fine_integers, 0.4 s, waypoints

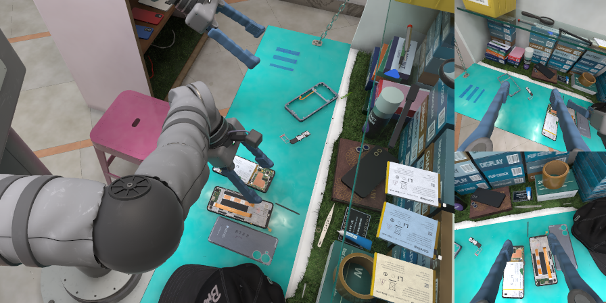R 590 -88 129, 53 -24 -81, -42 -91 -1, 80. L 604 170 292, 78 -23 -58, -26 -96 3, 93. Camera 481 -459 848, 5 53 -84, 100 -10 0
58981,-8802,12854,28036,-6280,9115,8000,60407,16986,29215,26435,-3267,13604,9300

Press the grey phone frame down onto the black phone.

62511,-19077,14576,27922,-5362,10018,8000,68802,19277,20828,28411,1150,13192,9300
